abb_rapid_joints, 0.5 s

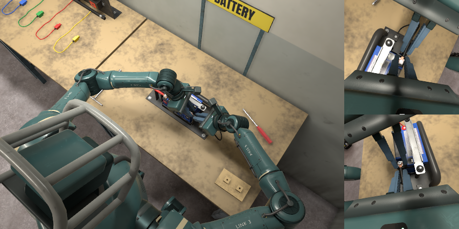R joints 82 38 -102 93 -60 40 -57, 472 -28 886, -1 71 -70, 100 2 0, 9. L joints 58 26 -64 98 -110 77 -15, 473 9 892, 10 -44 -89, -98 -22 0, 15. Torso joints 388. Base. Camera 115 -216 1861, 29 26 -92, 61 -79 -4
T_ROB_R: MoveAbsJ [81.6,38.3,-102.3,93.4,-59.5,39.6,-56.7], vmax, fine, tool0;
T_ROB_R: g_MoveTo 8.6;
T_ROB_L: MoveAbsJ [58.0,26.4,-63.8,97.9,-110.3,77.4,-15.5], vmax, fine, tool0;
T_ROB_L: g_MoveTo 15.2;
Set_torso [388.2];
Set_base [0.0,0.0,0.0];

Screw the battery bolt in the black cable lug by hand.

T_ROB_R: MoveAbsJ [81.6,38.1,-102.3,93.2,-59.5,39.8,-56.7], vmax, fine, tool0;
T_ROB_R: g_MoveTo 0.0;
T_ROB_L: MoveAbsJ [59.4,26.2,-65.0,96.0,-107.3,77.4,-20.6], vmax, fine, tool0;
T_ROB_L: g_MoveTo 8.2;
Set_base [0.2,0.0,0.0];
